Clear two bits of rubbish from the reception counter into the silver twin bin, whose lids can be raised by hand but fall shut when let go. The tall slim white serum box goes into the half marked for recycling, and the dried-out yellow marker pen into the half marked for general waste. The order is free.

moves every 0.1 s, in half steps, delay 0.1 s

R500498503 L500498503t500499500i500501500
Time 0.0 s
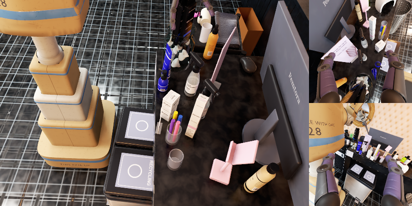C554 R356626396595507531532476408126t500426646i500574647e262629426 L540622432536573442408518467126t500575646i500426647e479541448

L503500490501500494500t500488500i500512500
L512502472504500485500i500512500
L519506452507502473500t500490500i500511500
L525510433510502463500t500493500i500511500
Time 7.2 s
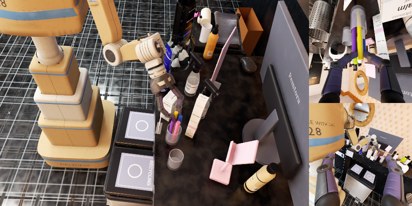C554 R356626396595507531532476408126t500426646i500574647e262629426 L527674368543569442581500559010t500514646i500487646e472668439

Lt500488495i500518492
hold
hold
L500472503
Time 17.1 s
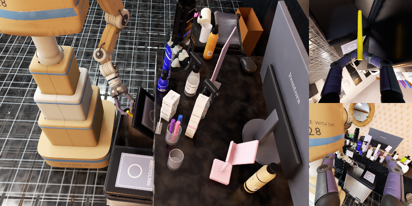C554 R356626396595507532532476408126t500426646i500574647e263629426 L482748418545554429584448514008t500512645i500487646e466670501

hold
hold
hold
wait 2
L497514502500500503500
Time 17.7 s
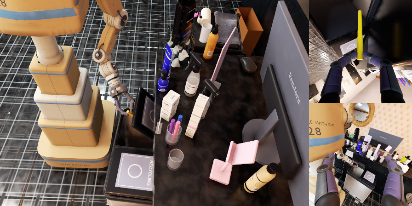C554 R355626396595507531532476408126t500426646i500574647e262629426 L482748417546553429583447514008t500512645i500487646e465671501

L492532503501500504500
L490546503500500507500
L491552501501500509500
L494550502501500509500
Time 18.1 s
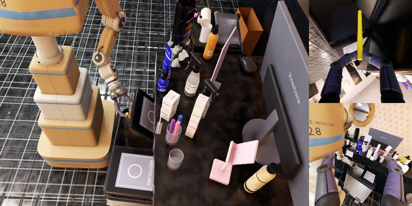C554 R355626396595507531532476408126t500426646i500574647e263629426 L480755418545555429585449514008t500512645i500487646e462673498

L497548502500500507500t500492496i500514494
L500540503502500506500t500497499i500505498
L501530502502500506500t500501500i500499500
L501516502t500503500i500497500
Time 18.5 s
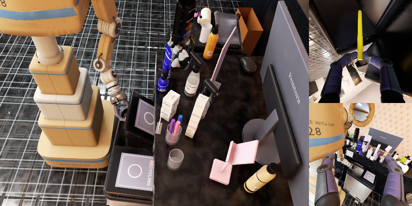C554 R355626396595507531532476408126t500426646i500574647e263629426 L479765418542557429587454514009t500513645i500487646e458676490

Lt500505500i500495500
Lt500508500i500493500
L501500502t500508501i500495500
Lt500507501
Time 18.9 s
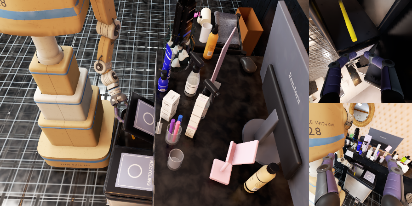C554 R355626396595507531532476408126t500426646i500574647e262629426 L479767418541558430588455514020t500518645i500482646e457676488

Lt500505501
hold
hold
Lt500501500
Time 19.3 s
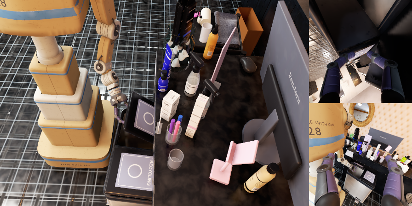C554 R355626396595507531532476408126t500426646i500574647e262629426 L479768418541558430588455514029t500525646i500479646e457676488

Lt500499500
hold
Lt500498499
hold
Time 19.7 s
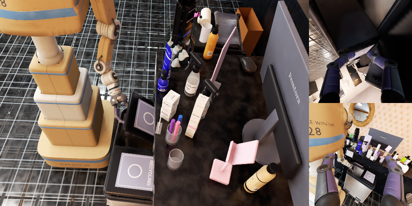C554 R355626396595507531532476408126t500426646i500574647e262629426 L479768418541558430588455514028t500524646i500479646e457676488

Lt500499500
Lt500499500
hold
hold
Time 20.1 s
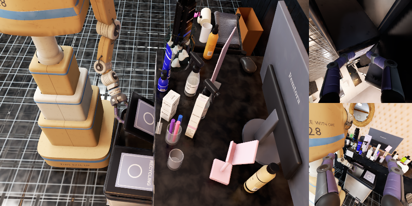C554 R355626396595507531532476408126t500426646i500574647e263629426 L479768418541558430588455514027t500522646i500479646e457676488

L491502501501500504500
L478504504502500513500
L467508506502500520500
L460512506503502528500t500500501
